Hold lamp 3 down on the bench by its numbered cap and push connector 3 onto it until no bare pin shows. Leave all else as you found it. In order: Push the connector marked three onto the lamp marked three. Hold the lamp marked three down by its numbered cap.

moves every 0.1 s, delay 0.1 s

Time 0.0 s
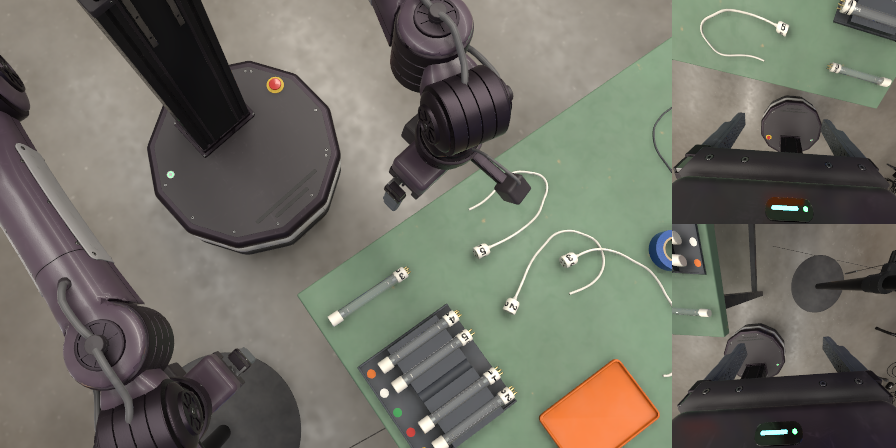C580 R460668229500600500427500432110e410614304 L528667299500600500427500432110e491614382

R500499501 L500499501
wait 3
Re504500502
R499499501
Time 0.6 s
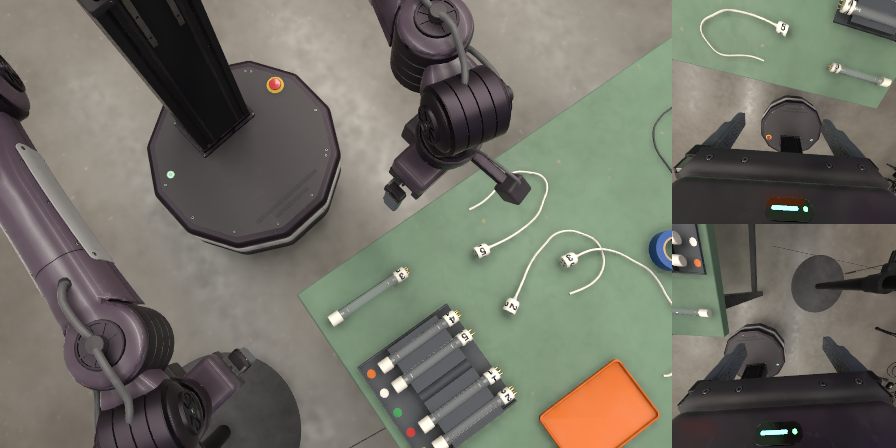C580 R460668229500600500427500432110e410614304 L528667299500600500427500432110e491614382

Re506500500 L499500501
hold
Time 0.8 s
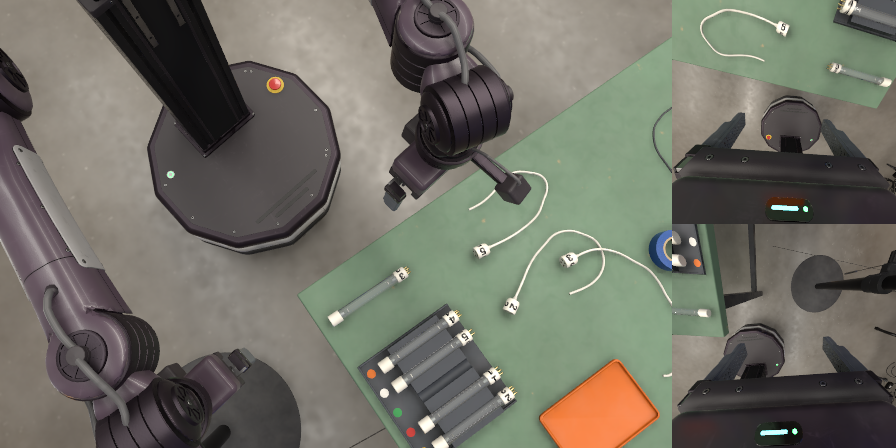C580 R460668229500600500427500432110e410614305 L528667299500600500427500432110e491614382

Re508499495
hold
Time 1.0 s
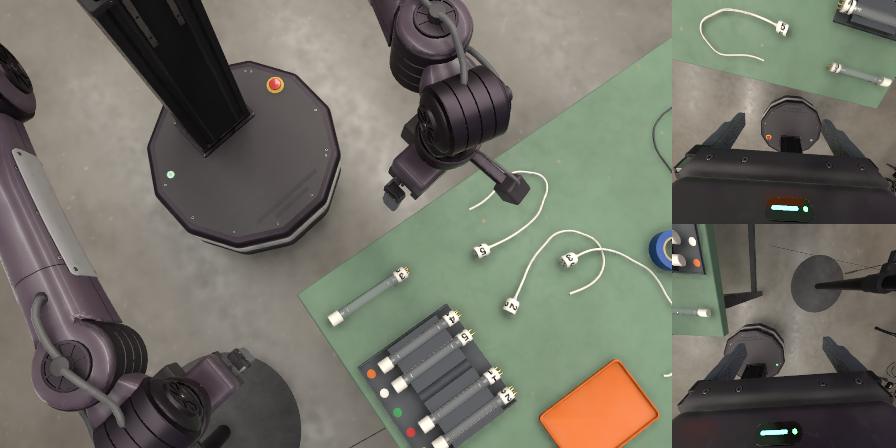C580 R460668229500600500427500432110e411614305 L528667299500600500427500432110e491614382

Re508499493
Re509498491
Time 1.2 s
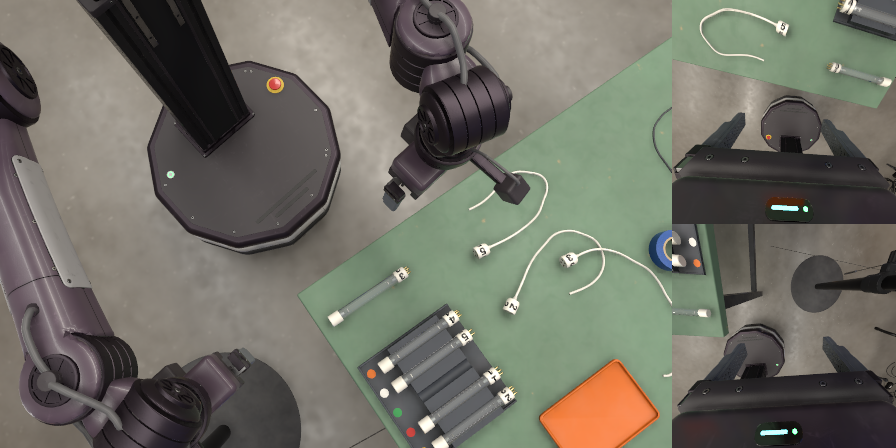C580 R460668229500600500427500432110e413614304 L528667299500600500427500432110e491614382

Re509498490
Re508498490
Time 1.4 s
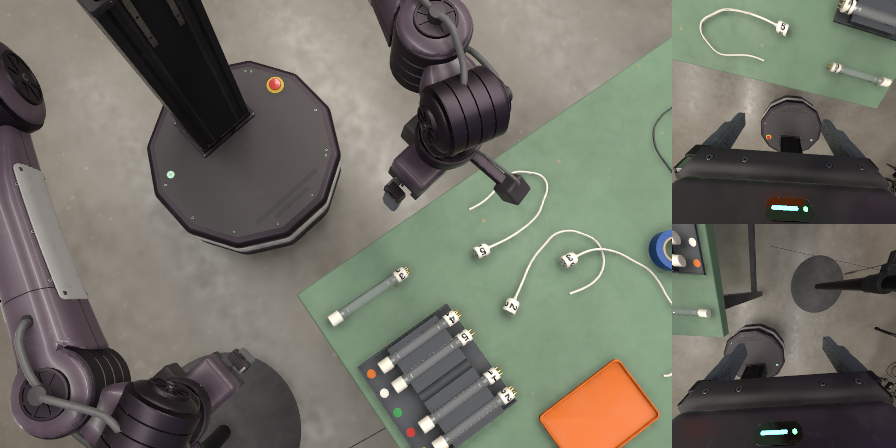C580 R460668229500600500427500432110e414613303 L528667299500600500427500432110e491614382

Re509498489
Re509497488
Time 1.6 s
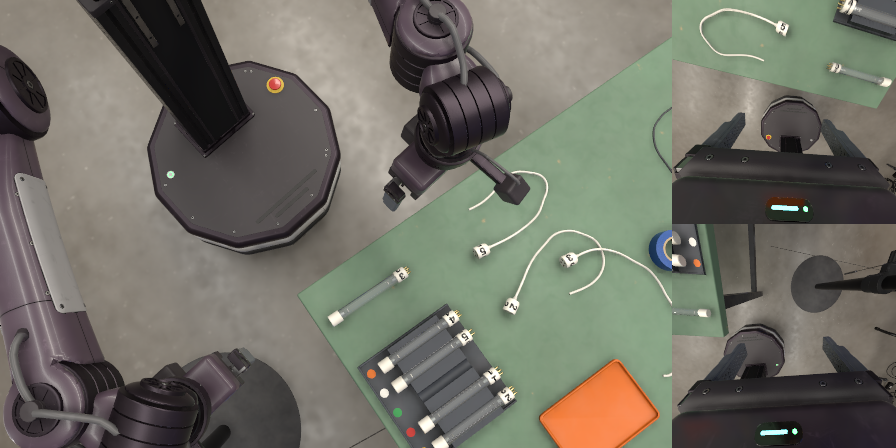C580 R460668229500600500427500432110e416613301 L528667299500600500427500432110e491614382

Re509497487
Re509496486
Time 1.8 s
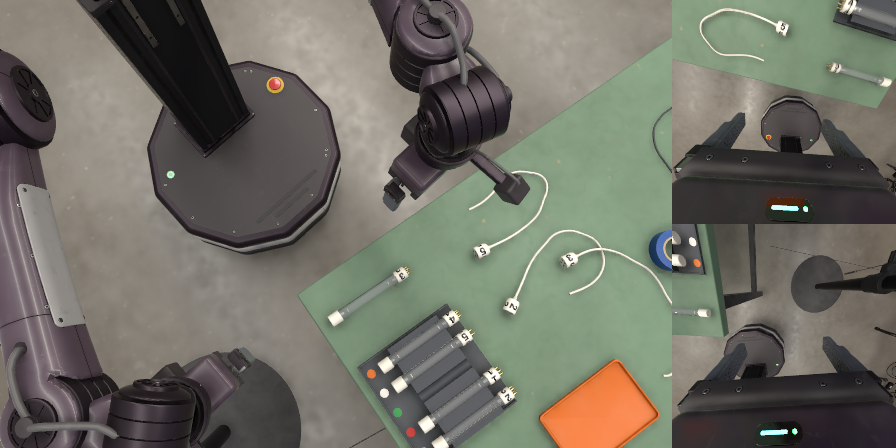C580 R460668229500600500427500432110e418612299 L528667299500600500427500432110e491614382

R502499502499500500460 L502499501500501500460
R507497504498500499460 L504498500499504500460
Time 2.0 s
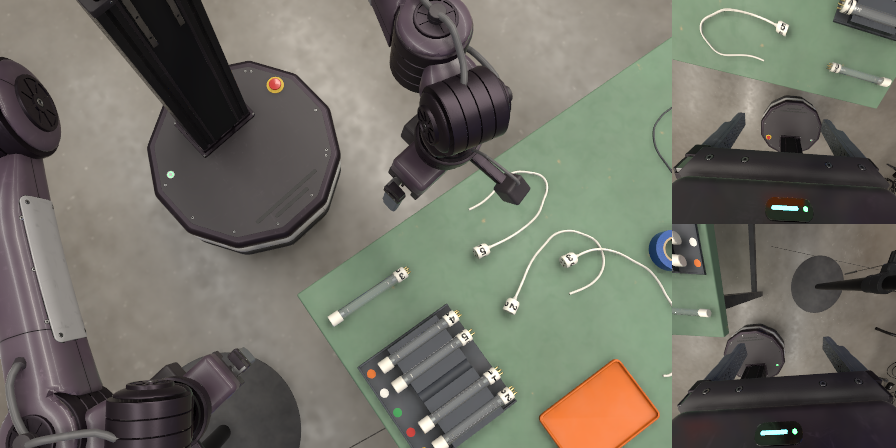C580 R460668229500600500427500432110e420612296 L528667299500600500427500432110e491614382

R515494508496500498460 L508496498498508499460
R525490512492500497500 L514495496497513499500
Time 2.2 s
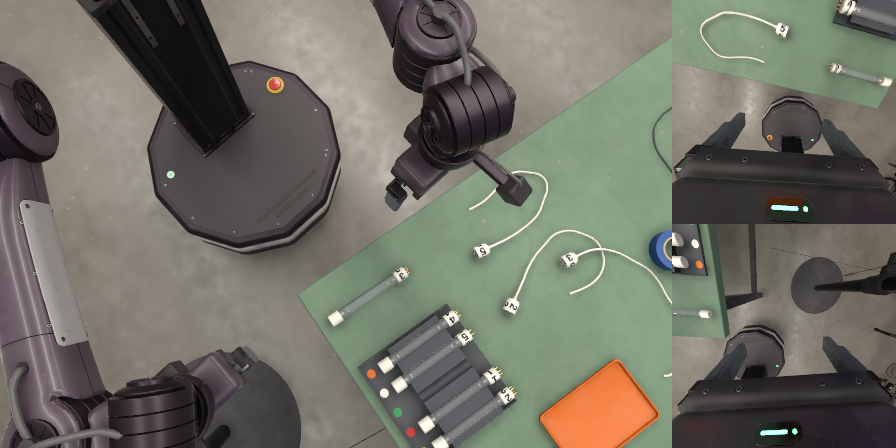C580 R461668229501600499427500432110e419612296 L529667298500600500425500434110e491614381

R533487516490500496500 L519494494497516499460
R540486520489499494460 L520493493497517498460
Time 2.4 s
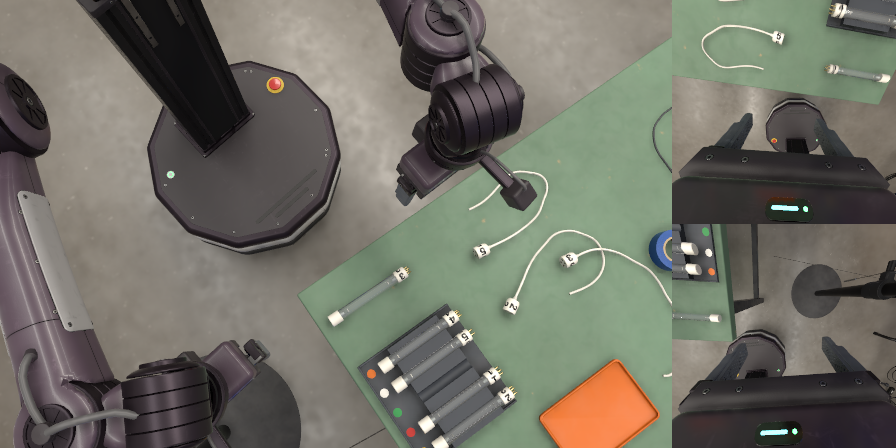C580 R466666231502600493426497432101e415612296 L532666297501600498419499441082e491614380

R540487521491495493460 L521492492497518498460
R535489520496489493460 L521493492496518498460
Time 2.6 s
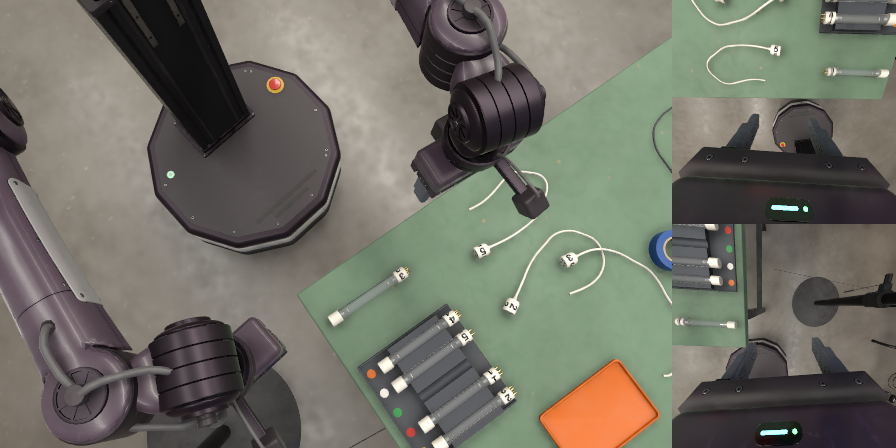C580 R475663235506599484427494432072e409612294 L536664295502600495412499452068e493613378

R529490516499485493460 L520492493496518498473
R523491513502484494466 L520493494497518498500
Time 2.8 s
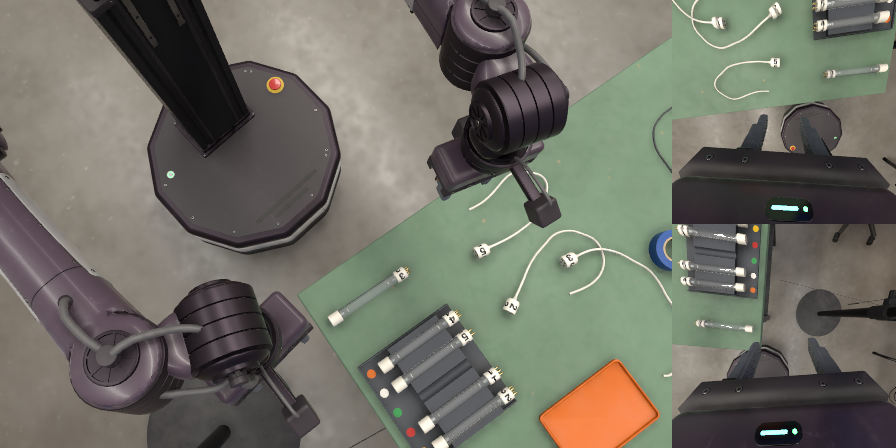C580 R483660240512598481432495427061e407612292 L541663293502600492406499465039e493613375

R518493511503484495500e515499497 L521492493497518498500
R518494511503484495500e515499494 L520493492496518499500
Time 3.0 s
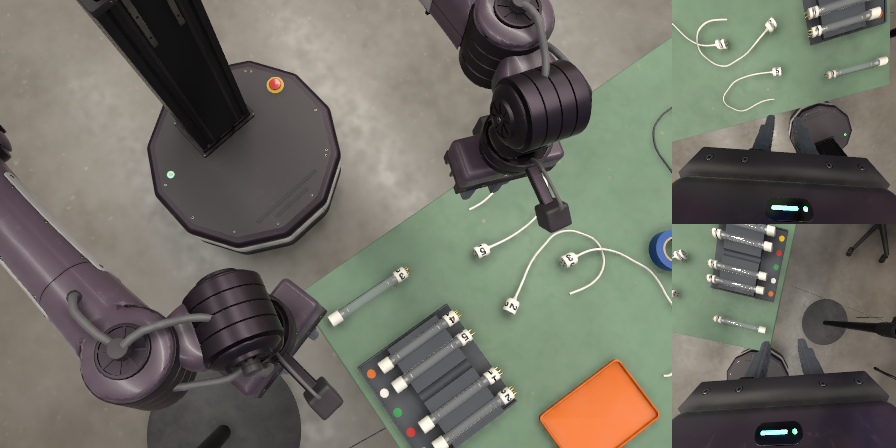C580 R488659242519597484441498419032e409612292 L545661292502599490402500479026e495612372

R517494511503484495500e515498495 L520493492496518499500
R517493512504484495500e516497496 L519492493497518498500
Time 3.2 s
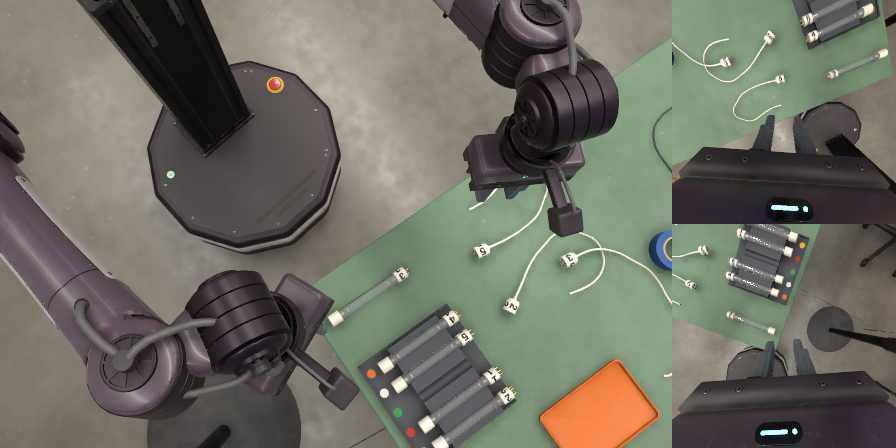C580 R492657245524596489451502413027e411612291 L550660290501599487400500493026e496612369

R517493512503484495500e517496495 L520492493497517498500
R519492511502484495500e505492476 L520493493496518498500
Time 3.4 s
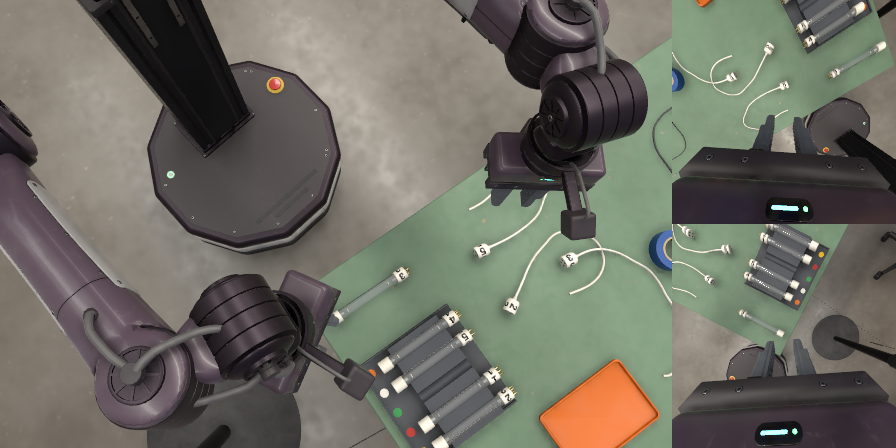C580 R496656247529596495463506407027e415611291 L555659288500599484400501507026e498611366

R517493512503484495500e493486456 L520492493496518498500
R513494511504485496500e494484459 L520492493497518498500
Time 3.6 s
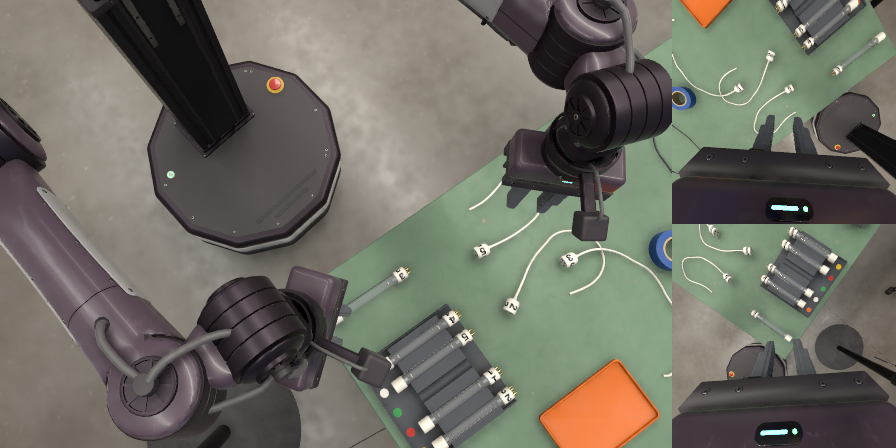C580 R502654250533594502478509403027e415608281 L560657286499598481403503524026e502608361

R513495511504485496500e502487472 L519492493497518498500
R515493511503484495500e507488480 L519492493496518498500
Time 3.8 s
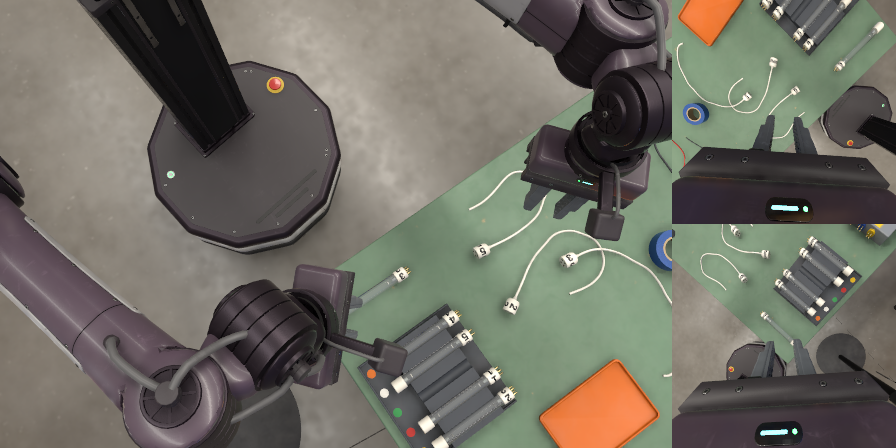C580 R505653252536593508489513401027e415605275 L565655284497598479407505537026e506606357

R515493512503484495500e509489483 L520492494496518499500
R516493513503484495500e512489484 L520492494497518499500
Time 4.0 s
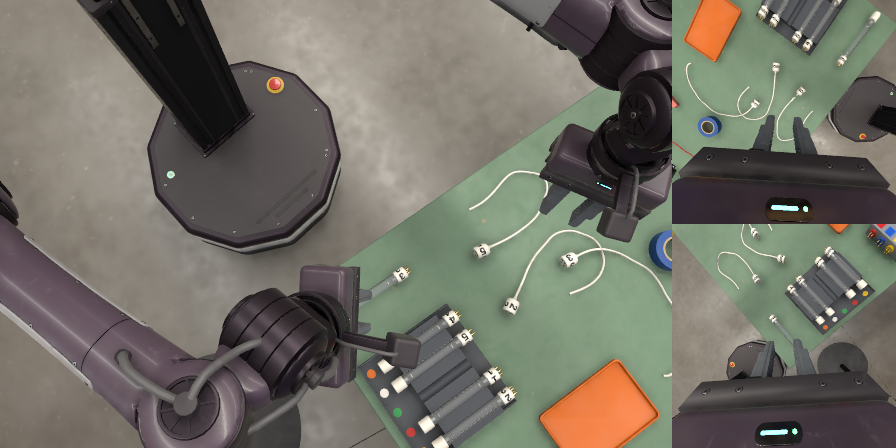C580 R508652254537592513499515401027e415604274 L568654282496597477412507546026e508605356

R516493512503484495500e514488485 L519492494497517498500
R516493512503484495500e515487486 L519492494496517498500
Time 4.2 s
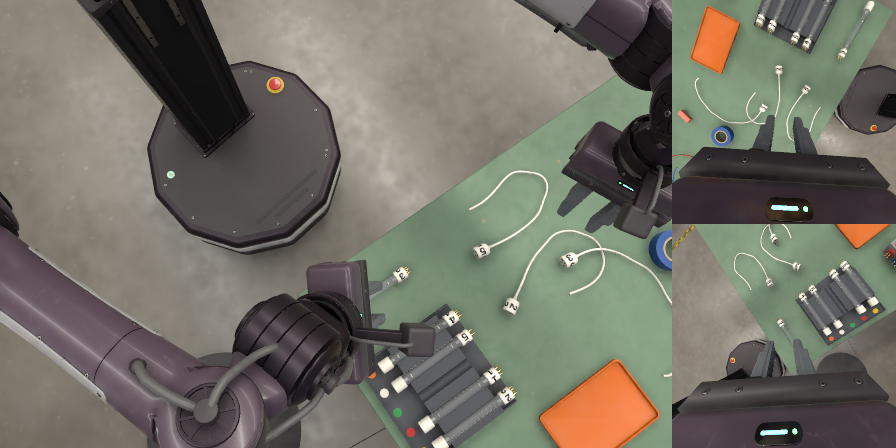C580 R511651257538590520512517402027e417602270 L573653281493597476419509558026e513602353

R515493512503484495500e516487486 L519492494496518498500
R515493512503484495500e517486487 L519492494497518498500
